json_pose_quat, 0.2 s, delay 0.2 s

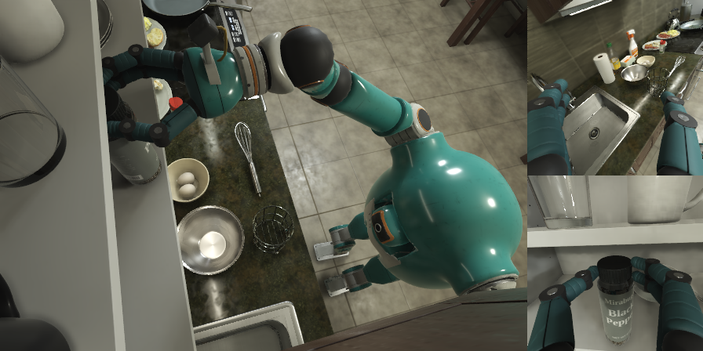R 667 -134 704, 100 8 -1, 8 -100 0, 44, tips 0 -30 145, 12 29 146, -12 31 146. L 342 266 393, 74 -60 -32, -68 -66 -31, 126, tips 0 75 145, 12 -74 147, -12 -74 147. Camera 569 113 1011, -14 -37 -92, -97 25 4
{"right": {"position": [0.667, -0.134, 0.704], "rotation": [0.026, -0.710, -0.028, -0.703], "gripper": 0.044, "thumb": [0.000, -0.030, 0.145], "index": [0.012, 0.029, 0.146], "middle": [-0.012, 0.031, 0.146]}, "left": {"position": [0.342, 0.266, 0.393], "rotation": [0.100, 0.708, -0.397, 0.575], "gripper": 0.126, "thumb": [0.000, 0.075, 0.145], "index": [0.012, -0.074, 0.147], "middle": [-0.012, -0.074, 0.147]}}

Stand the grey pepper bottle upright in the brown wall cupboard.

{"right": {"position": [0.694, -0.133, 0.698], "rotation": [0.023, -0.709, -0.031, -0.705], "gripper": 0.029, "thumb": [0.000, -0.015, 0.140], "index": [0.012, 0.016, 0.143], "middle": [-0.012, 0.019, 0.143]}}
